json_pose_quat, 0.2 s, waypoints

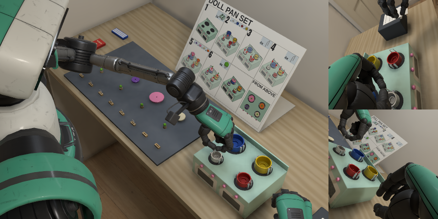R 538 -171 136, 21 46 -87, 36 79 50, 12, tips 15 33 124, 21 60 125, 4 61 125, -12 61 122, -28 63 109. L 480 48 136, 4 -6 -100, -72 69 -7, 0, tips 17 -38 107, 19 -51 108, 6 -44 70, -10 -40 63, -21 -39 57. Base. Camera 99 -584 1029, 24 66 -71, 94 -34 0
{"right": {"position": [0.538, -0.171, 0.136], "rotation": [0.055, 0.204, 0.944, 0.253], "gripper": 0.012, "thumb": [0.015, 0.033, 0.124], "index": [0.021, 0.060, 0.125], "middle": [0.004, 0.061, 0.125], "ring": [-0.012, 0.061, 0.122], "little": [-0.028, 0.063, 0.109]}, "left": {"position": [0.480, 0.048, 0.136], "rotation": [0.008, -0.392, 0.919, -0.037], "gripper": 0.000, "thumb": [0.017, -0.038, 0.107], "index": [0.019, -0.051, 0.108], "middle": [0.006, -0.044, 0.070], "ring": [-0.010, -0.040, 0.063], "little": [-0.021, -0.039, 0.057]}, "base": [0.000, 0.000, 0.000]}

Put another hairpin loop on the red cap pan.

{"right": {"rotation": [0.055, 0.204, 0.944, 0.254], "ring": [-0.013, 0.061, 0.122]}, "left": {"position": [0.500, 0.014, 0.135], "rotation": [0.009, -0.323, 0.945, -0.041], "thumb": [0.017, -0.040, 0.105], "index": [0.019, -0.049, 0.107], "middle": [0.006, -0.044, 0.071], "ring": [-0.010, -0.041, 0.063], "little": [-0.021, -0.039, 0.058]}}
